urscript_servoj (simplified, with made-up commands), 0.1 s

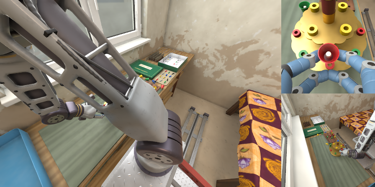R joints -24 31 132 -52 50 -111, 638 -6 136, 0 -67 -75, -100 -1 1, 17, tips 19 -15 145, 18 18 146, -18 5 141, -18 -4 141. Torso joints 430. Base. Head -53 45. Camera 252 125 623, 43 -56 -71, -80 -60 0
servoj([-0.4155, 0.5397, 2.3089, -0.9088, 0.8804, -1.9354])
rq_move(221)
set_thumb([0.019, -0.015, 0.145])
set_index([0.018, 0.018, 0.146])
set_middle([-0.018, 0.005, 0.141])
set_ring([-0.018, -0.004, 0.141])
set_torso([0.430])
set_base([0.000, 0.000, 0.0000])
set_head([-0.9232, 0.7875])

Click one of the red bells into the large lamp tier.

servoj([-0.4207, 0.5702, 2.3131, -0.9247, 0.8485, -1.8985])
rq_move(251)
set_thumb([0.019, 0.022, 0.120])
set_index([0.018, -0.035, 0.105])
set_middle([-0.018, -0.033, 0.109])
set_ring([-0.018, 0.034, 0.110])
set_base([0.000, 0.000, -0.0001])
